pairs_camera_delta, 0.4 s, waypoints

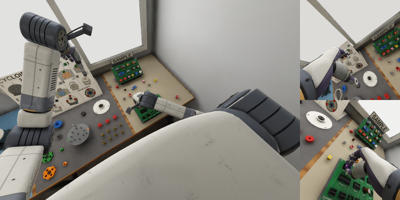R -73 35 733, 0 52 86, -53 -72 44, 13, tips 15 32 124, 24 59 126, 7 61 125, -10 41 58, -21 41 52. L -313 -156 508, 0 52 86, 53 73 -44, 96, tips 15 12 123, 21 -106 124, 4 -106 125, -13 -107 122, -28 -104 102. Base. Camera 690, 0 -52 -86

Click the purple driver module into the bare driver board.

R: position x=+0 y=-1 z=+5 rotation rx=+0.0 ry=+1.8 rz=+3.0 grip=-13 thumb thumb_x=+1 thumb_y=+6 thumb_z=-1 index index_x=-1 index_y=-4 index_z=-1 middle middle_x=+0 middle_y=-3 middle_z=-1 ring ring_x=+0 ring_y=+0 ring_z=+0 little little_x=+1 little_y=-1 little_z=+1 | L: position x=+0 y=+0 z=+0
